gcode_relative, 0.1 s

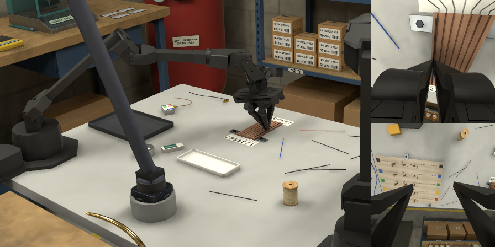R 331 -374 1137, -3 4 -100, -7 100 4, 66. L 485 10 879, 16 -20 -97, 9 98 -19, 1. Camera -846 -836 1565, 70 60 -39, 62 -78 -7

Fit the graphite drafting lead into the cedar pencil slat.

T2 G91 G1 X0.1 Y-0.1 Z0.8 A-0.1 B-0.1 C0.0 S0.0
